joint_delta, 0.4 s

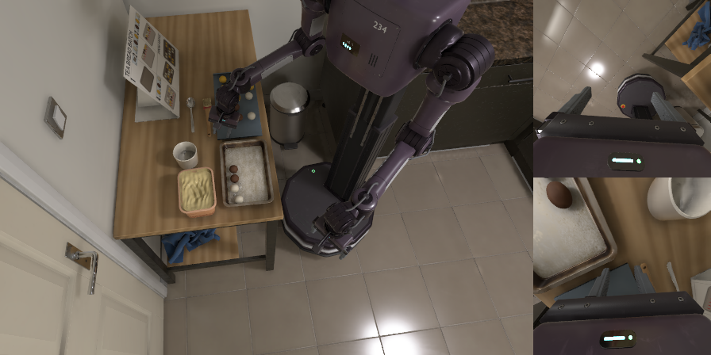R joints -18 10 15 95 -22 -66 -25, 371 -372 863, 17 -12 -98, 57 -80 20, 44. L joints -5 -1 6 97 -18 -92 11, 423 239 926, 0 0 -100, 0 -100 0, 110. Torso joints 945. Base. Camera 824 370 2014, -34 -35 -87, -73 68 1

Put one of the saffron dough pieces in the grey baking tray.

R561384781495321378489500 B500500500
